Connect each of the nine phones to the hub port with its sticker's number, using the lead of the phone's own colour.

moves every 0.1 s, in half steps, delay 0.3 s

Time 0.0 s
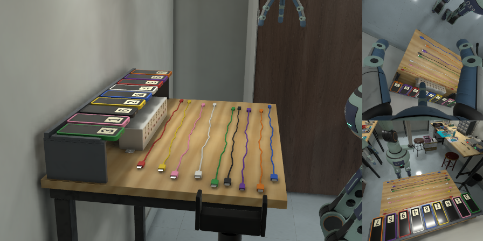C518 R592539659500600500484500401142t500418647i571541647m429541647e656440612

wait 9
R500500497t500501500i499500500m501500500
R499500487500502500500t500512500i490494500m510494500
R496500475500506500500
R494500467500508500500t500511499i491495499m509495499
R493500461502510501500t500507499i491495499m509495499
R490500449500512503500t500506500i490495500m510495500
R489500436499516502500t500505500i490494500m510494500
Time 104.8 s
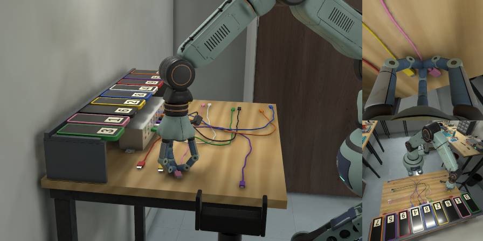C518 R502619513499600495537495407000t500493633i508505633m494504633e568505542

hold
hold
R500500500
R500492500
R500484500
R500478500
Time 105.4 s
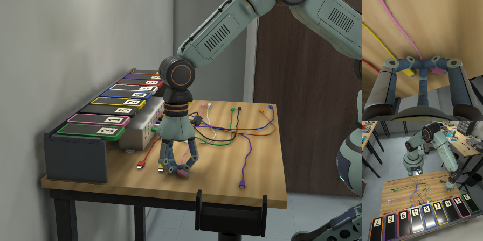C518 R502619513499600495537495407000t500493633i508505633m495505633e568505542

R500472500
R501470498
R501482498
hold
hold
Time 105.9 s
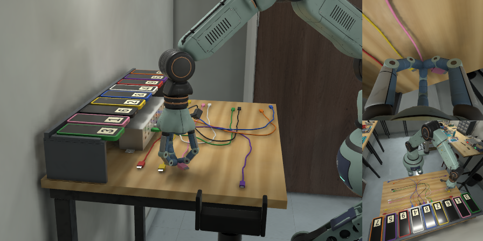C518 R502613513499600494537495407000t500493633i508505633m495505633e570502542

hold
R513494499500506500500
R524490497502514501500
R527488497502524501500
R524490497503532500500
R523490499503538500500
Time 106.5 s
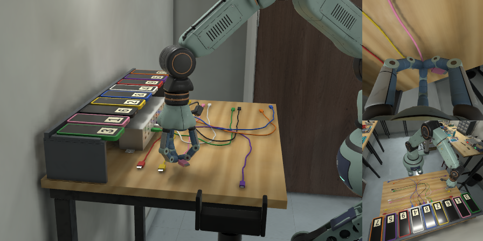C518 R503612513499600495536495407000t500493633i508505633m495504633e571500542

R522492501504538501500
R520490502504538501500
R519492504503538500500
R518492505503538500500
R517492507504538501500
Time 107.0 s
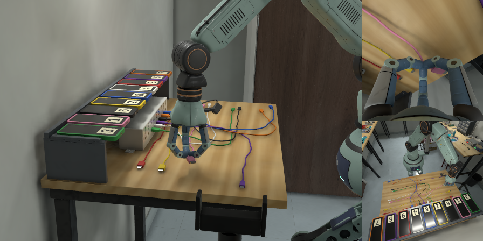C518 R509609512497600498506498400000t500493633i508505633m495505633e576495542

R517494507504536501500
R516494509503536500500
R515494510503538500500
R514494512504538501500
R514494512504538501500
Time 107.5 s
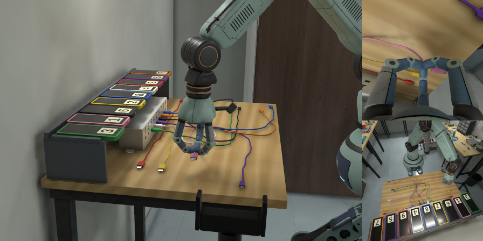C518 R515607514496600502470501404000t500493633i508505633m495505633e579491543

R512494514504538501500
R511494512502538501500
R510496514502538501500
R508496516504538501500
R506496516504538501500
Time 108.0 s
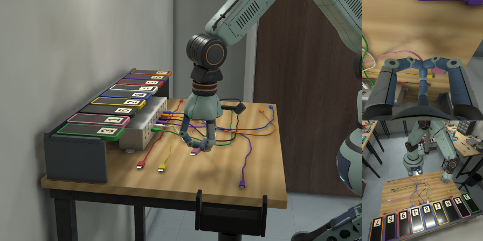C518 R518605517497600506438503421000t500493633i508505633m495505633e582489543

R503498517503536500500
R502498518503536500500
R499498519504538501500
R497498518503538502500
R497498518503538502500
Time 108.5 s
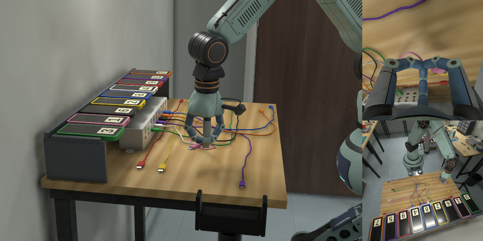C518 R520604522500600509414505448000t500493633i508505633m495505633e583488545

R495500518504538501500
R492500519503538500500
R490500517503536500500
R490502515504536501500
R490502515503538502500
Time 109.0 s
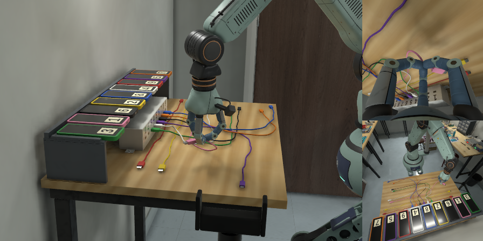C518 R520604527503599512402505483000t500493633i508505633m495505633e582488546

R487502515503538502500
R486502517504536501500
R484502516503536500500
R484502516502538501500
R484502516503538502500
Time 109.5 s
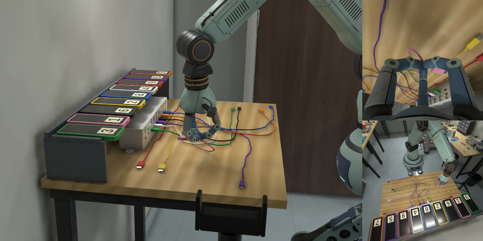C518 R517604531507599513402504519000t500493633i508505633m495505633e579491547

R483504517504536501500
R476506520504534501500
R468508524502530501500
R458514529502518501500
R449520530m520487479
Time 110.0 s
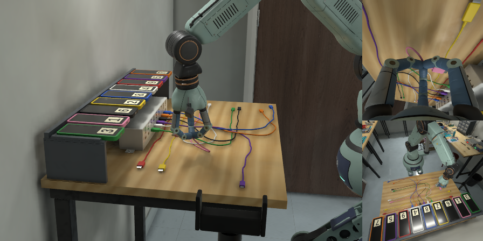C518 R512605536511599513415503552000t500494633i508505633m495504633e575494549

R454522524
R464520513
R470518508499500502500
R477514505
R486508502500500500500
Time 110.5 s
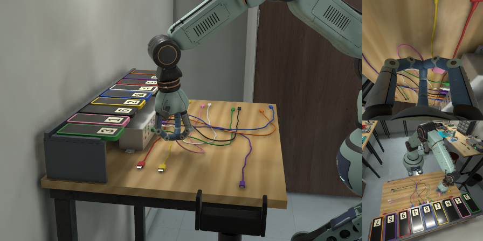C518 R501609543513598513423502564000t500494633i508505633m495504633e567504551

hold
hold
hold
R496502502500502507500
R494504505499506512500
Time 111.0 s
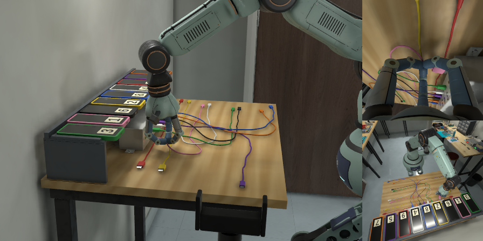C518 R496612544513598512423502564000t500494633i508505633m495504633e563510551

R493504507498508513500
R491506506498508513500
R492504504
R493500503
R493500500
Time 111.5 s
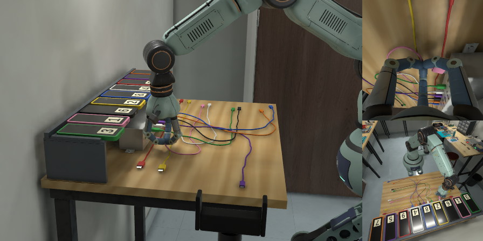C518 R494613545505599511426496568000t500494633i508505633m495504633e565507552

R493500500
R494500501
R495500504500498500500
R497500505500490500500
R500498507500480497500
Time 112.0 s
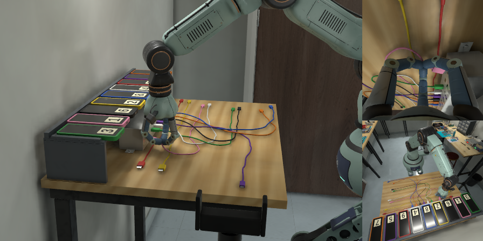C518 R492613546503599511427495568000t500494633i508505633m495504633e564507552

R501498508500476497500
R501498508500476497500
R500498510500476497500
R500498510498474499500
R499498509498474499500
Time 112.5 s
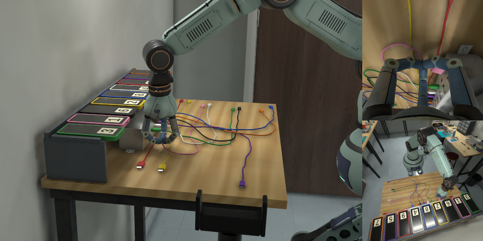C518 R492613547503599511418497557000t500493633i508504633m495504633e564507553

R497498510500476497500
R496498512500476497500
R496498512500476497500
hold
R496500502500496500500
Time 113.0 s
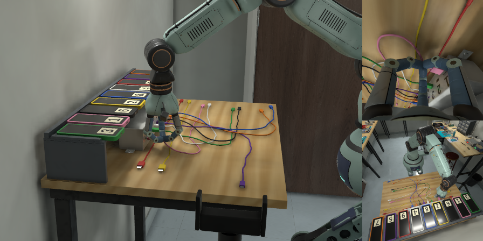C518 R492612550503599511407499536000t500493633i507504633m495504633e565506554

hold
R496500502
hold
R492500501
R488500504
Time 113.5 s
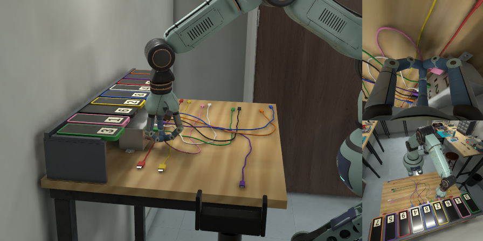C518 R492612551503599511404500528000t500493633i507504633m495504633e565506555

R485500504
R482500505
R480500503
R483500503
hold
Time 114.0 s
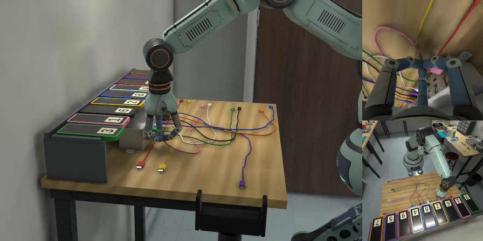C518 R491613551503599511404500528000t500493633i507503633m495503633e564507555

hold
R493498503
R499498502t500512490i484492485m515492485
R500500500t500501496i496499494m502499495
R500500500t500493499i505504499m493505499
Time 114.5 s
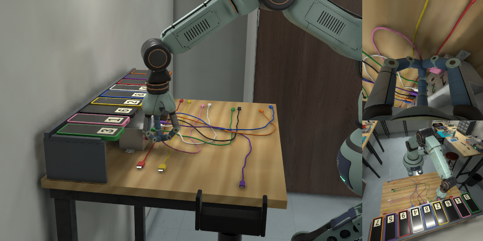C518 R490613551503599511404500528000t500492633i507503633m495502633e563509555

R500496500t500493499i506506499m491506500
R500492500t500493501i506507501m491506502
R501486498t500497501i504504501m495503502
R503478495i501501500m499501500
R508472496i500499500m501500500
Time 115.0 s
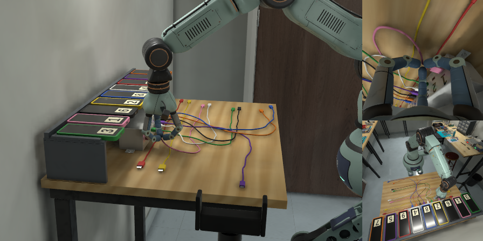C518 R491612552503599511404500528011t500486632i512506632m489506632e564507555

R511470495500498500500t500501500
R513472492498492499500
R512476489498484499500
R510480490498474499500
R507486490497468498500
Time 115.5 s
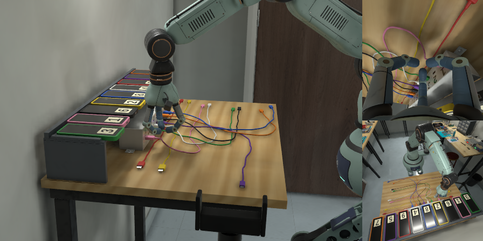C518 R492605550502599511404499526016t500484633i514508633m487508633e567503555

R507490490497466498500
R504492491498466496500
R505492489498464496500
R505494489498464496500
R505494489497466498500
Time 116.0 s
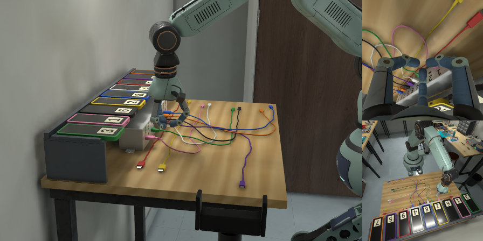C518 R495601548501600509400501499015t500485633i514508633m487508633e570499554

R504496491497466498500
R504496491497466498500
R503496490500466497500
R503496490500464497500
R503496490497464498500
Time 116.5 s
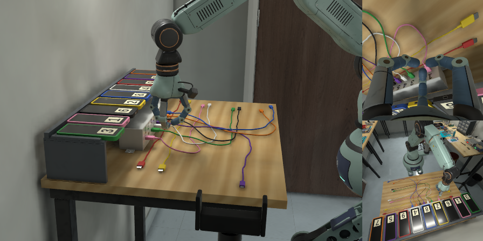C518 R496599545501600507406504466015t500485633i514508633m487508633e572497554

R504496488497466498500
R504496488497466498500
R503498490497466498500
R503498490498466499500
R503498490498464499500
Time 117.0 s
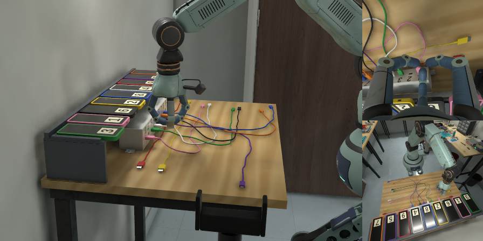C518 R497598541501600506423504437015t500485633i514508633m487508633e573496553

R503498490500464497500
R503498490498466496500
R503498490497466498500
R503498490497466500500
R503498490498464499500
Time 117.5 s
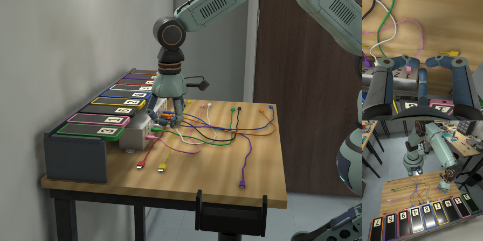C518 R498598538501600505448505414015t500485633i514508633m487508633e573496552

R500498490498466499500
R500498490498466499500
R501498488498464499500
R501498488497464500500
R501498488496466499500
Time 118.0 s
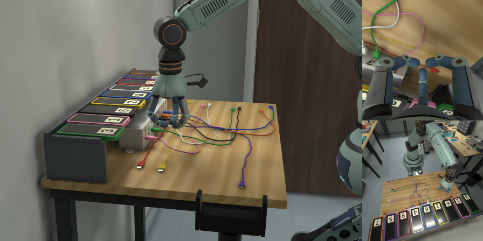C518 R498597536501600503479503402015t500485633i514508633m487508633e573495551

R500498490497466498500
R500498490498466499500
R498498489497464500500
R498498489497466500500
R500498490499466502500
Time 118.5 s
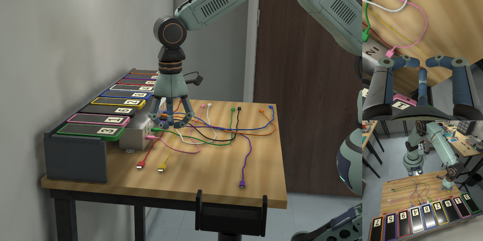C518 R498596533501600501513501401015t500485633i514508633m487508633e574495551

R498498489499466502500
R498498489497464500500
R498500489497466500500
R498498489497466500500
R496498488497464500500
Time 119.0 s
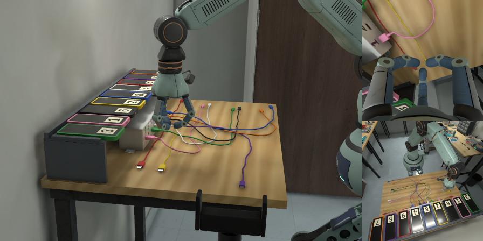C518 R498596529500600499545500411015t500485633i514508633m487508633e574495550

R496498488499464502500
R496500488499466502500
R496500488499466502500
R496498488499464502500
R496498488498466503500
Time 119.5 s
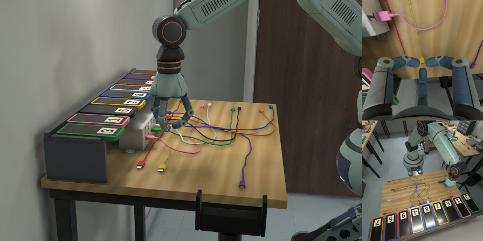C518 R497595526500600498572499431015t500485633i514508633m487508633e573496549

R496500488496466502500
R496500488497466500500
R496500488499466502500
R496502485499466502500
R496510485499472502500
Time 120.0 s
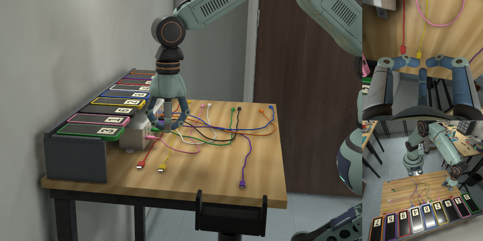C518 R496595523499600496591499458015t500485633i514508633m487508633e573497548

R494516484499480502500
R497512490500490500500
hold
hold
hold
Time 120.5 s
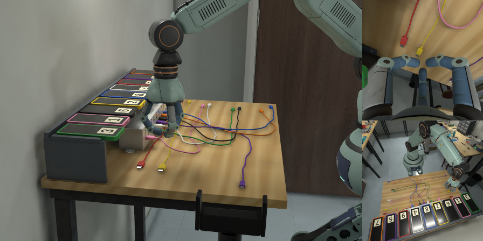C518 R495598518499600495599500483015t500485633i514508633m487508633e571499546

hold
R498518506500498500500
R499536512500496500500
R500548514500494500500
R500552514500494500500
R501548513499496502500
R501544508500496500500
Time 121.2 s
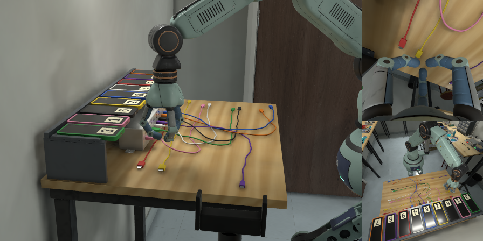C518 R495602520499600495599500485015t500485633i514508633m487508633e570501546

R501536506500498500500
R499530502
R500524500
R500518500
R500516500
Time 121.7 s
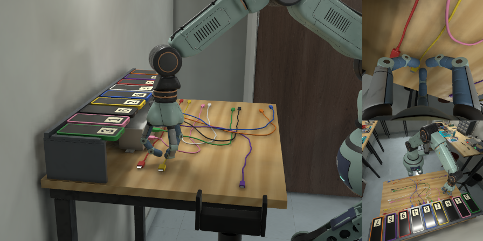C518 R495614523500600495599500489015t500485633i514508633m487508633e566506547

R500514500
hold
Ri500500501
hold
hold
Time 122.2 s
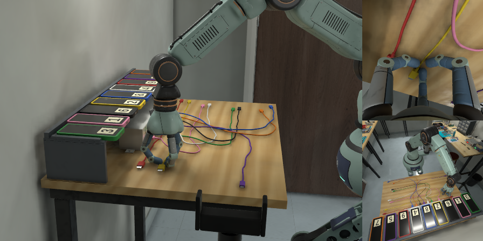C518 R495619523499600495599500489015t500485632i513508632m487508633e565508546

Rt500504500i496498501m504497500
hold
Rt500504500m504497500
Rt500504501i496498501m504497500
Rt500504501i496498501m504497500
Rt500504500m504497500
Rt500505500i496497500m505497500
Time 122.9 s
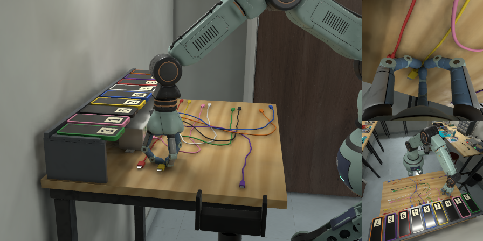C518 R495619523499600495599500489007t500489632i510506632m490506633e565508546

Rt500501499i499499499m506496499
Rt500504497i495497496m505497496
Rt500511492i487492489m514492488
Rt500517487i480488481m520488480
Rt500518486i478487479m522487478
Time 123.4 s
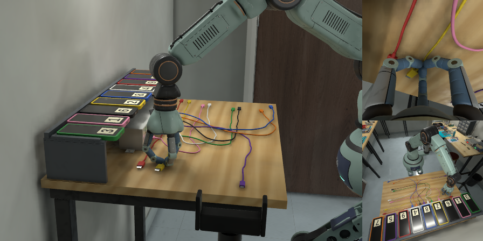C518 R495619523499600495599500489003t500491634i508505634m493505635e565508546

hold
hold
hold
R500500500
R500492500
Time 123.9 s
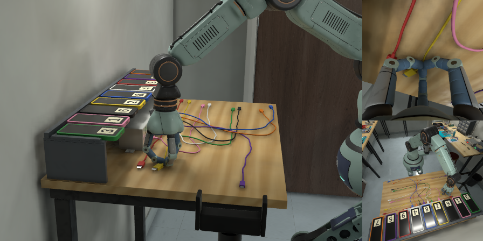C518 R495619523499600495599500489000t500493632i507505632m495504633e565508546

R500484500
R501478498
R501474498
R500472500
R500480500
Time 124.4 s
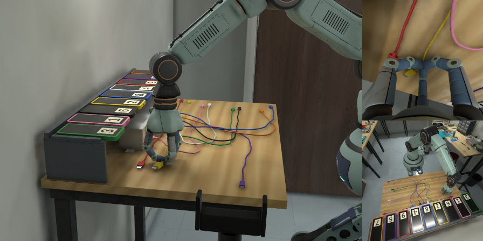C518 R495617523500600495599500489000t500493632i507505632m495504633e565507546

hold
hold
hold
hold
hold
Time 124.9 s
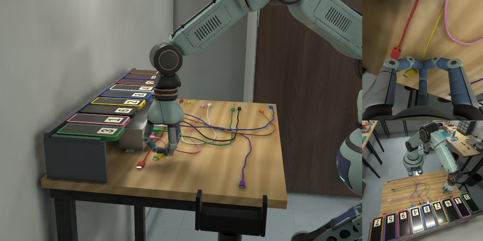C518 R495612523499600495599500489000t500493632i507505632m495504633e567504547

hold
hold
hold
R513496499500502500500
R525492496500504500500
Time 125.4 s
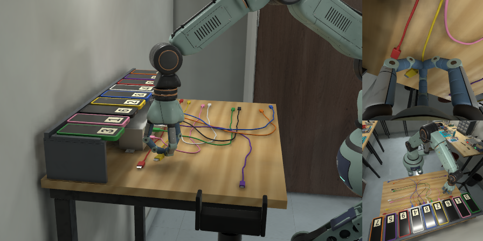C518 R495612523500600495599500489000t500493632i507505632m495504633e567504547

R535490495500510500500
R541490497502516501500
R549484503502524501500
R557480509502530501500
R555482522502534501500
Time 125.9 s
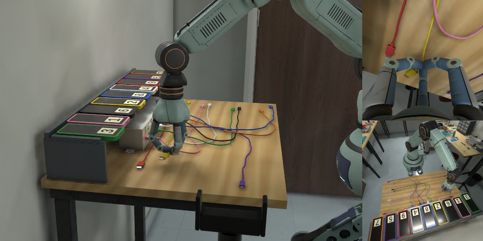C518 R500611522499600495599500485000t500493632i507505632m495504633e570500547

R547484533503534500500
R536486543503534500500
R526488550502534501500
R518490557502536501500
R510492559503534500500
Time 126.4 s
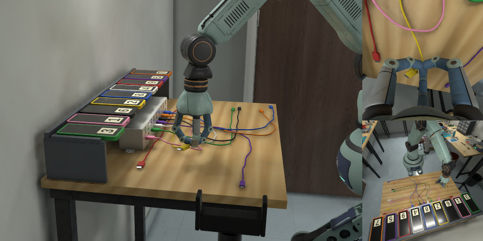C518 R514606527496600497590502457000t500493632i507504632m495504633e581489550

R502496560503534500500
R493498559502534501500
R485502563503534502500
R477504564503534502500
R467508565502528501500
